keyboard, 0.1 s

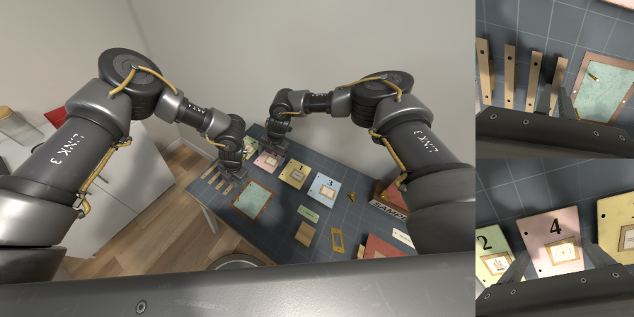R 152 584 463, 0 100 0, 80 0 -60, 99. L -19 583 328, 0 100 0, 79 0 -61, 15. Base. Camera 608, 0 79 62, 100 0 0

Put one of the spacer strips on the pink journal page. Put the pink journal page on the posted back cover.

R> r5 w1 x3 L> r5 x4
